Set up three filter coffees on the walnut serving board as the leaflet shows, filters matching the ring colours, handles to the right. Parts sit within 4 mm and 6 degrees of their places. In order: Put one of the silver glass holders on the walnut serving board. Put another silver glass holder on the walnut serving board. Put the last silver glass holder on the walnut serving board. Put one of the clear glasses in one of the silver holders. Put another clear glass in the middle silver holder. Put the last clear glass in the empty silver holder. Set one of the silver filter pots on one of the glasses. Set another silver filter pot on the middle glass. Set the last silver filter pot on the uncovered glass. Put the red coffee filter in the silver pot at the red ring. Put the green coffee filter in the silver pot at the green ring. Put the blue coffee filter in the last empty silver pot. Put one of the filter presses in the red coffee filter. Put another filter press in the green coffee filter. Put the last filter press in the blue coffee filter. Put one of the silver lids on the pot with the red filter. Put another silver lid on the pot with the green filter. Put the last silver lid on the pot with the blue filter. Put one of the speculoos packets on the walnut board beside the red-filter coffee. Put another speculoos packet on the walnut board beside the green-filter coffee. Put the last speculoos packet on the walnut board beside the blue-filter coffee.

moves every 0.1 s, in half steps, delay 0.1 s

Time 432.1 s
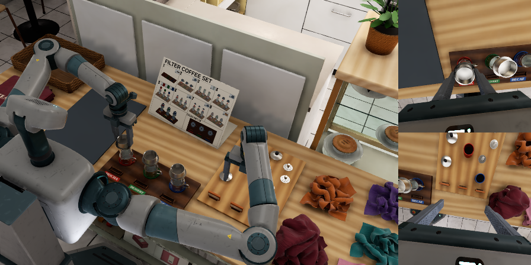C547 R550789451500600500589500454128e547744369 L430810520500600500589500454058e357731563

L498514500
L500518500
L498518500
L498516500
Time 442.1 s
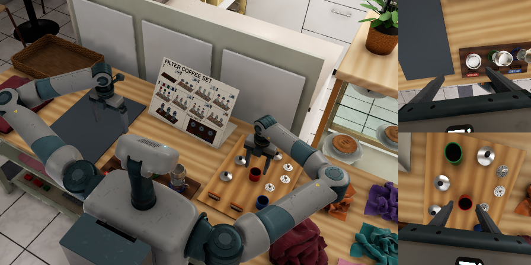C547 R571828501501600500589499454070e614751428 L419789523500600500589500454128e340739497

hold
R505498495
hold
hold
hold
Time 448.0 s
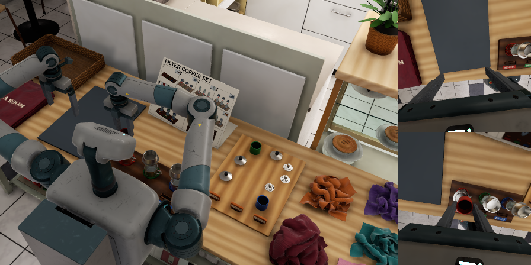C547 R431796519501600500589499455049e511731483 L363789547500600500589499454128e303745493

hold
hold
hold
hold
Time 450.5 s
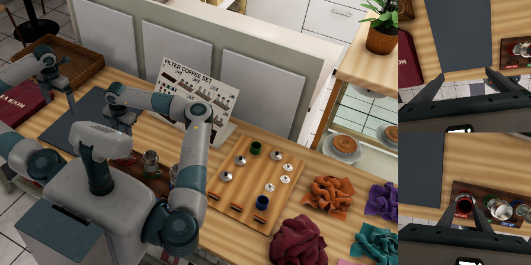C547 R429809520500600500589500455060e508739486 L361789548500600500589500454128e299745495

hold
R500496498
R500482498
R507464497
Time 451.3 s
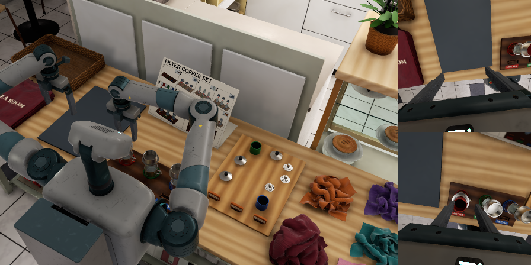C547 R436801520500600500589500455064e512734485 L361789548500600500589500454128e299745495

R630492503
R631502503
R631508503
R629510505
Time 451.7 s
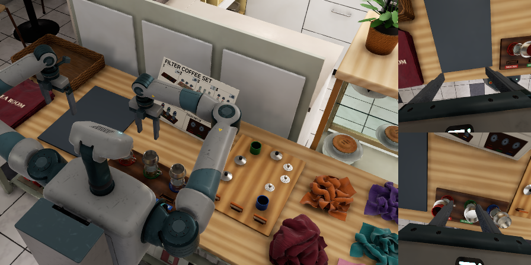C547 R459799521500600500589500455070e531734480 L361789548500600500589500454128e299745495

R629512507
R631516507
R630518509
R630518509
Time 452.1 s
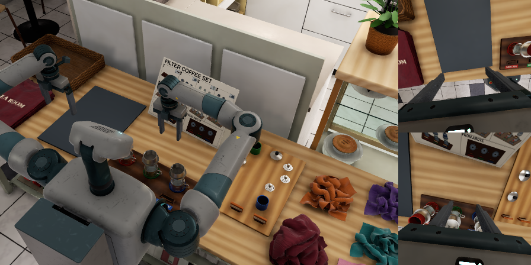C547 R482802523500600500589500455070e548736472 L361789548500600500589500454128e299745494

R630518511
R628520513
R627522515
R627524515
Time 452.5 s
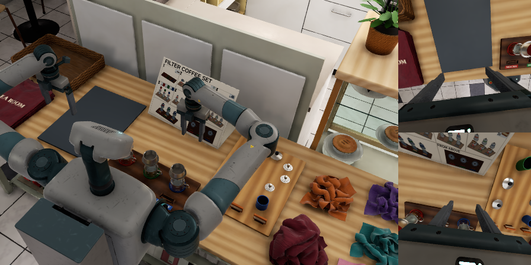C547 R505806526500600500589500455070e561740463 L361789548500600500589500454128e299745494

R629524515
R627526515
R627528517
R627528519e525516476
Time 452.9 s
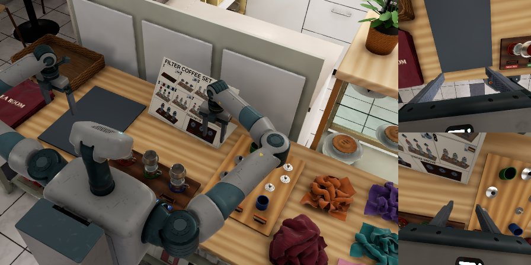C547 R528811529500600500589500455070e570743456 L361789548500600500589500454128e299745494

R626530521e517514483
R624530520
R624534520
R624534522
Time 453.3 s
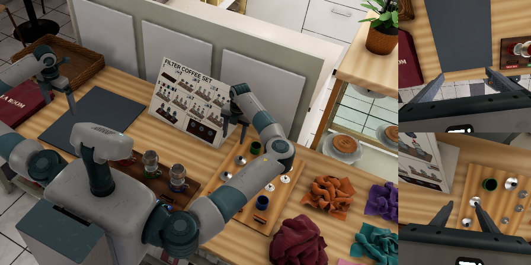C547 R551816533500600499589500455070e574746452 L361789548500600500589500454128e299746494

R620542522
R610544520
R583542515
R551536509
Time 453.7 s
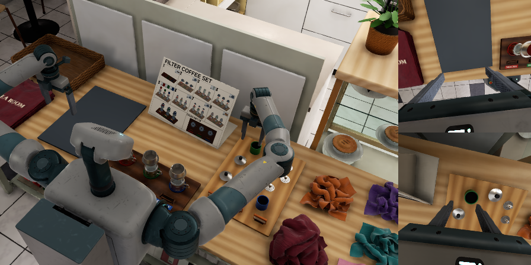C547 R572824537499600499589500455070e574751452 L361789548500600500589500454128e299746495

R526522505
hold
hold
hold
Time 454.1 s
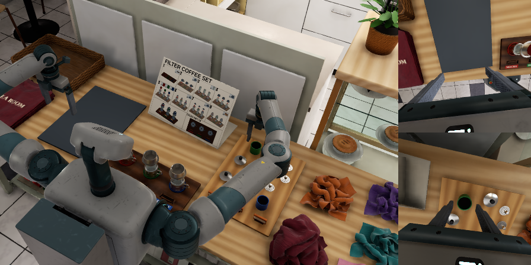C547 R576828539500600500589500455070e573754453 L361789548500600500589500454128e299746494

hold
hold
R498498498
hold
R498498498
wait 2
R500510498
R502522500
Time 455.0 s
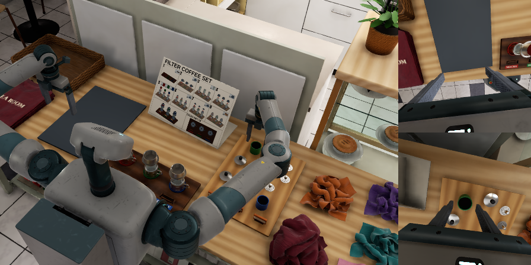C547 R576828539500600500589500455070e573754453 L361789548500600500589500454128e299746495

R502532498
R502532498
R501524496
R501514496
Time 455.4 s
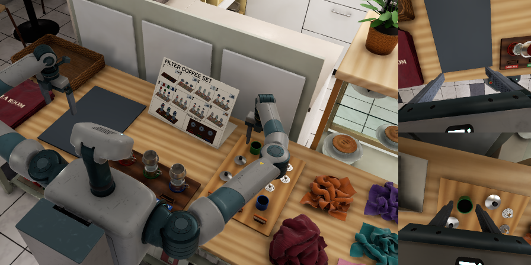C547 R576834539500600500589500455070e572756454 L361789548500600500589500454128e299746495

R500506498
hold
hold
R499498496500500500477
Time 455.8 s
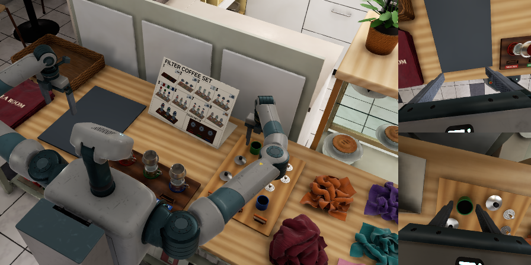C547 R576835539500600500589500455070e572758454 L361789548500600500589500454128e299746495

hold
hold
R500498498
R500496498
R497482495
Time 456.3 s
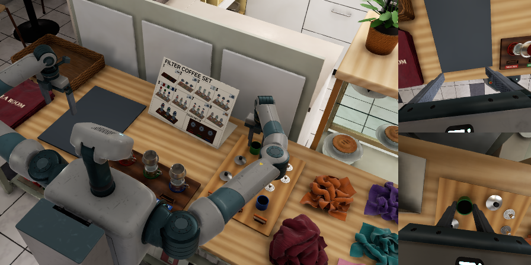C547 R576835539500600500589500455049e572758454 L361789548500600500589500454128e299746495

R487468492
R459452480
R428446469
R405444461
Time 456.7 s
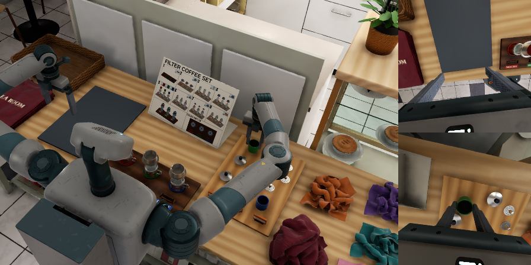C547 R572830537500600500589500455049e573755453 L361789548500600500589500454128e299746495

R396450457
R390456454500500502500
R388458456
R386460455
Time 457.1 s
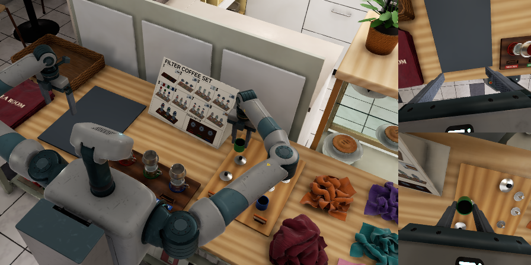C547 R553821530501600501589499455049e577750448 L361789548500600500589500454128e299746495

R386462457
R386462457
R385464459
R383466459
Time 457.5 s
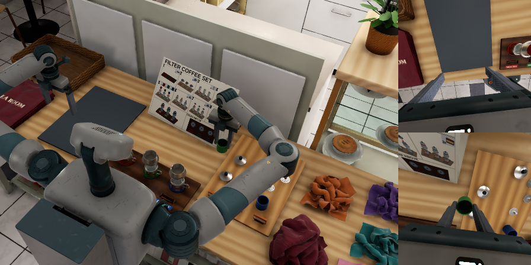C547 R533814523501600501589500455049e577746449 L361789548500600500589500454128e299746495

R383466459e470478531
R383466461e465474534
R385468463
R382470465
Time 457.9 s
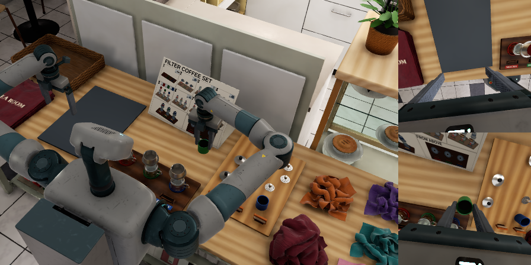C547 R512809516501600501589500455049e572742454 L361789548500600500589500454128e299746495

R382470465
R382472465
R382472467
R382472469
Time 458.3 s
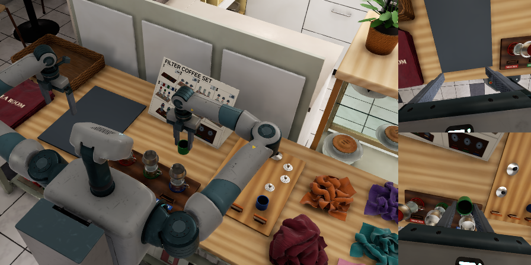C547 R491804510501600500589500455049e563738462 L361789548500600500589500454128e299746495

R381474471
R381480471
R387486474e419484544
R411494478e431486534
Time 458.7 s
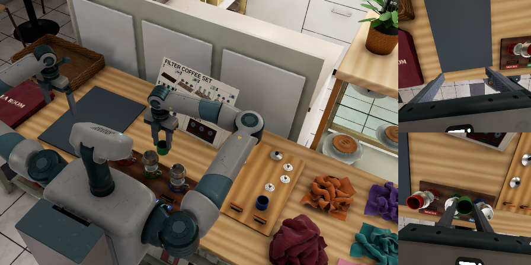C547 R469800505501600500589499455049e549734471 L361789548500600500589500454128e299746495

R438502485
R469504490
R489502494
hold
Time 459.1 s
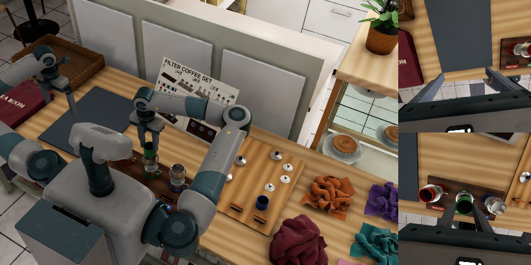C547 R459800503500600500589500455049e539732476 L361789548500600500589500454128e300746495

hold
hold
R498508498
R499516496
R501520496
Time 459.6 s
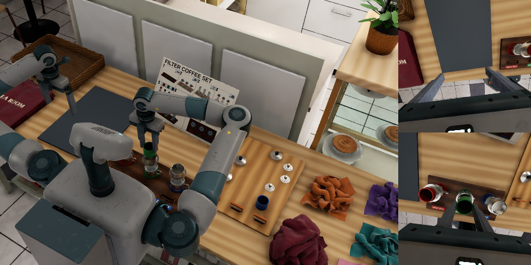C547 R458800503500600500589500455049e539733476 L361789548500600500589500454128e300746495

R501520496
R500520498
R500520498
R500520498
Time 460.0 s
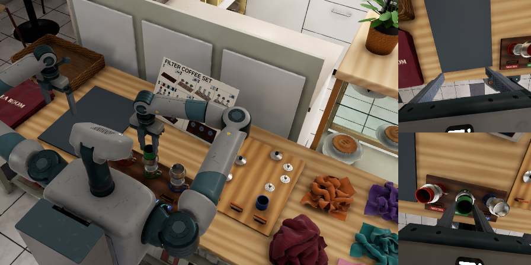C547 R458804503500600500589500455049e539735476 L361789548500600500589500454128e300746495

R501520496
R501518496
R501514496
R500510498
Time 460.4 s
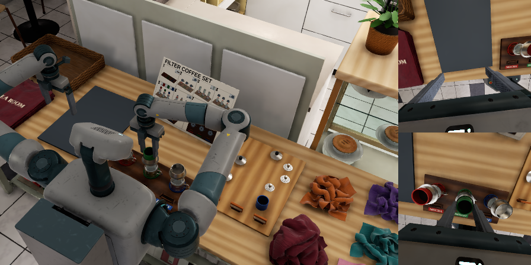C547 R458808503500600500589500455049e539738477 L361789548500600500589500454128e300746495

R500504498500500500515
hold
hold
hold
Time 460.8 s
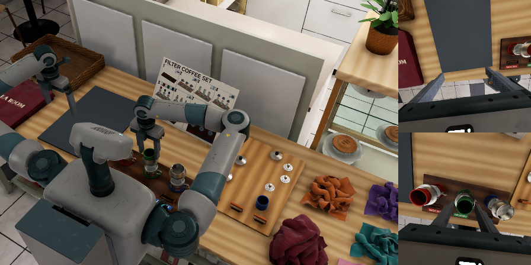C547 R458810503500600500589500455064e539739477 L361789548500600500589500454128e300746495

R502496498
R502482498
R505464497
R524440488
R550428481
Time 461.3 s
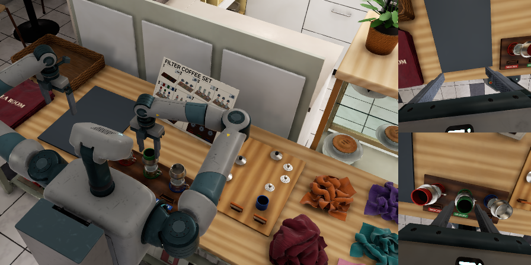C547 R458807503500600500589500455064e539737476 L361789548500600500589500454128e300746495

R583440470
R606464462500500500506
R622488457
R626502456
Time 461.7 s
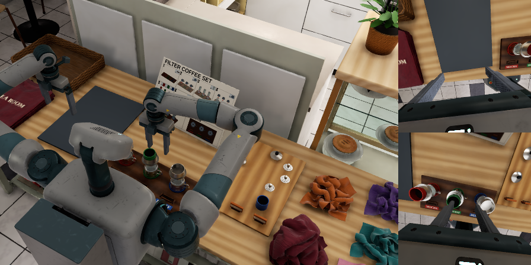C547 R471797499500600500589500455070e551732469 L361789548500600500589500454128e300746495

R626512456e604516417
R626518456e599520412
R626522456e594518405
R624526455
